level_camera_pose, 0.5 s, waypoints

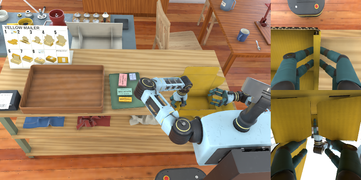R 570 1174 862, -100 4 -5, 5 -2 -100, 47, tips 19 -31 131, 19 32 131, -19 31 131, -19 -31 131. L 354 1235 838, 0 100 1, -100 0 -5, 3, tips 19 11 127, 19 -8 126, -19 -8 127, -19 11 128. Base. Camera 1275, 5 79 61, 100 -7 0
R643794466400504495505498400047t500500500i500500500m500500500r500500500 L589809460500600501400500495003t500500500i500500500m500500500r500500500 B500500500

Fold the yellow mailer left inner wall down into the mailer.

R643795465400503495505497400049t501499500m500499501 L589810460500600500400500495000t500484491i500525484m500525484r500471481
